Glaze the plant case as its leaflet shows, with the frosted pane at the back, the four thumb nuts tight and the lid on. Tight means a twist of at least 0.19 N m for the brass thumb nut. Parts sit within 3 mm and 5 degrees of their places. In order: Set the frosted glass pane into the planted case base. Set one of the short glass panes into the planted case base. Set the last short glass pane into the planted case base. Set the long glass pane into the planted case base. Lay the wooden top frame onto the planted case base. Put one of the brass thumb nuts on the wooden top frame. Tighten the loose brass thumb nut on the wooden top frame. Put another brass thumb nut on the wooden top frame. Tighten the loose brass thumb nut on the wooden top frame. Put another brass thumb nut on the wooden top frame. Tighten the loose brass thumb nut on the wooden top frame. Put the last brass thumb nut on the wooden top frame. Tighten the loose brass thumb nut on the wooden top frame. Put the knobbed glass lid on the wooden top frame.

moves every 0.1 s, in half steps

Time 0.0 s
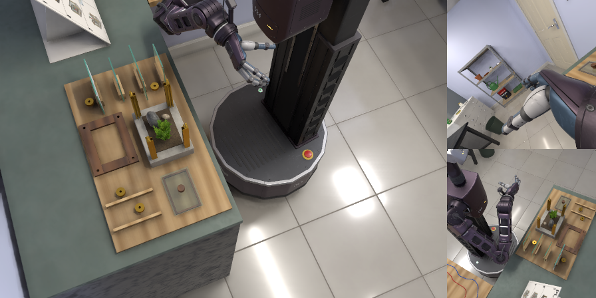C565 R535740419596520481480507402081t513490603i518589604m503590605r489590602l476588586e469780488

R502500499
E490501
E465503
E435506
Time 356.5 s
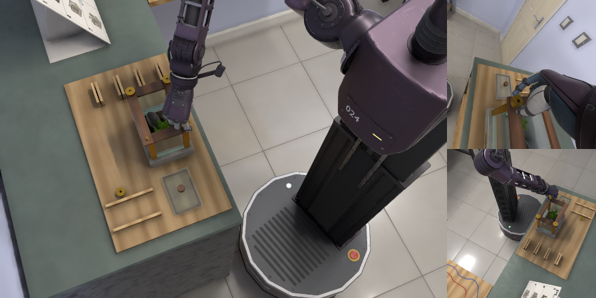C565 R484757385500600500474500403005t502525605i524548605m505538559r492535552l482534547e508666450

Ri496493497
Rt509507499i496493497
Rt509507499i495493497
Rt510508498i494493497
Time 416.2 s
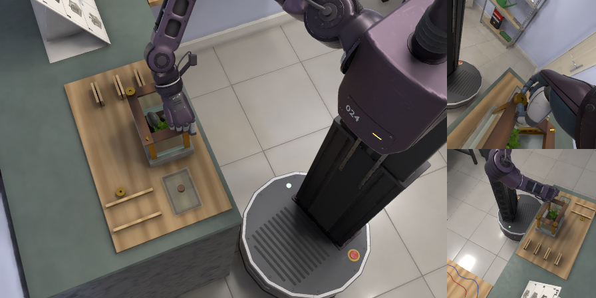C565 R485761386500600500543500410010t510523591i515554592m506537552r491535547l482535543e501672444

R501500496500510500500
R501500496500510500500
R501500496501510502500
R501500496501510502500t509520489i504480488r500501500
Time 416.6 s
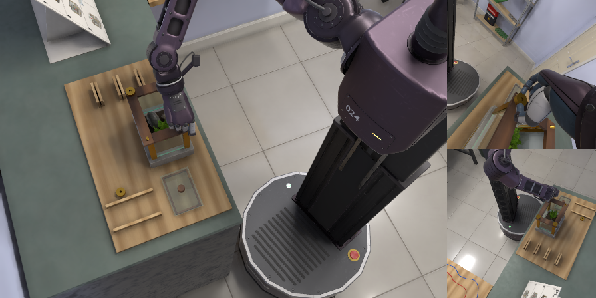C565 R485761386500600500537500407010t510523591i515554592m506537552r491535547l482535543e502672444

R501500496500510500500
R501500496500510500500
R501500496500510500500
R501500496500510500500
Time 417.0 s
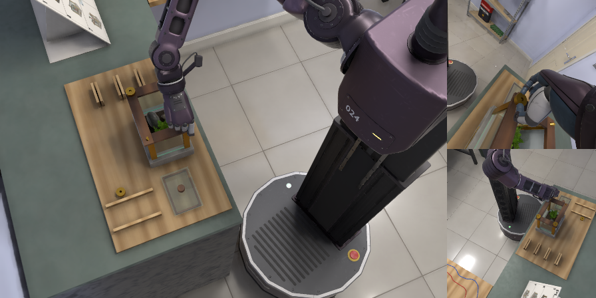C565 R484760386500600500531500405010t510523591i515554592m506537552r491536547l482535543e502671445

R501500496500510500500
R501500496502510499500
R501500496502510499500
R501500496500510500500t510520488
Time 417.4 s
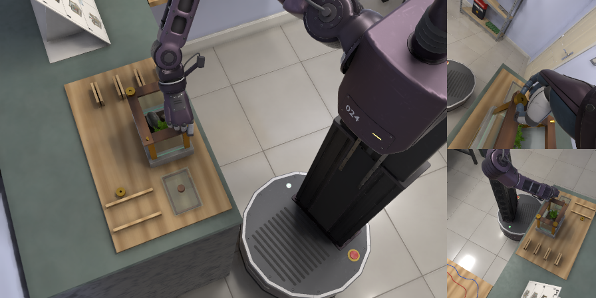C565 R484760386500600500526500403010t510523591i515554592m506537552r491536547l482535543e503671445

R501500498500510500500
R501500498500512500500
R501500496501512502500
R501500496501510502500
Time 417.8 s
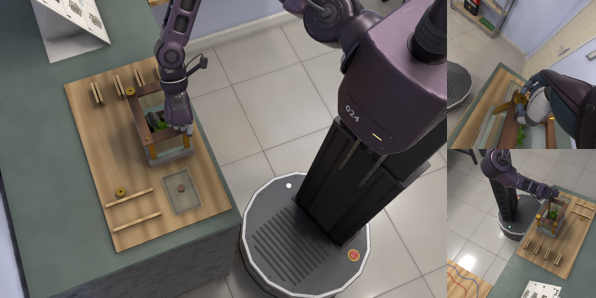C565 R484760385500600500519500402010t510523591i515554592m506537552r491536547l482535543e503670446

R501500498500510500500
R501500498500510500500
R501500496502512499500
R501500496502512499500t511521487i504481488
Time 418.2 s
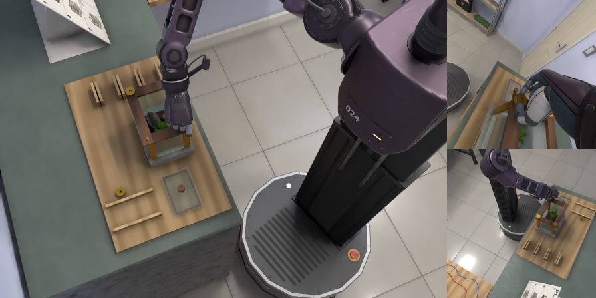C565 R484760385500600500514500401010t510523591i515554592m506537552r491536547l482535543e504670446

R501498498500498500500
hold
hold
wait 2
Rt507515493i502487493
